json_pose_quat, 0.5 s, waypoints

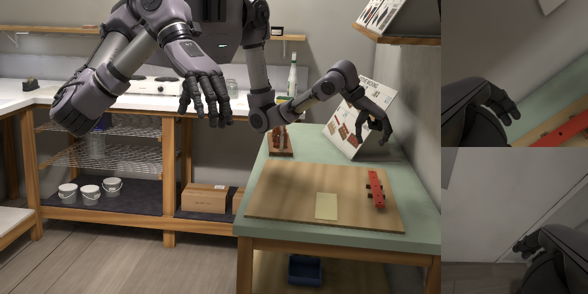R 484 -393 364, 0 0 -100, 100 0 0, 96, tips 15 -12 123, 26 105 124, 5 106 125, -16 106 122, -40 102 103. L 432 360 165, 0 0 -100, -82 -58 0, 46, tips 15 -16 124, 23 -77 125, 5 -78 125, -11 -41 66, -27 -38 59. Base. Camera 1160 -1023 571, -68 68 -28, 70 71 2
{"right": {"position": [0.484, -0.393, 0.364], "rotation": [0.000, 0.707, 0.707, 0.001], "gripper": 0.096, "thumb": [0.015, -0.012, 0.123], "index": [0.026, 0.105, 0.124], "middle": [0.005, 0.106, 0.125], "ring": [-0.016, 0.106, 0.122], "little": [-0.040, 0.102, 0.103]}, "left": {"position": [0.432, 0.360, 0.165], "rotation": [0.000, 0.888, -0.459, -0.002], "gripper": 0.046, "thumb": [0.015, -0.016, 0.124], "index": [0.023, -0.077, 0.125], "middle": [0.005, -0.078, 0.125], "ring": [-0.011, -0.041, 0.066], "little": [-0.027, -0.038, 0.059]}, "base": [0.000, 0.000, 0.000]}

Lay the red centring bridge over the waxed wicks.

{"right": {"position": [0.483, -0.393, 0.363], "rotation": [0.000, 0.707, 0.707, -0.001]}, "left": {"position": [0.430, 0.361, 0.165], "rotation": [0.001, 0.888, -0.459, -0.001], "thumb": [0.015, -0.017, 0.124], "index": [0.024, -0.077, 0.125], "middle": [0.005, -0.077, 0.125], "little": [-0.027, -0.037, 0.059]}, "base": [0.029, -0.005, -0.053]}
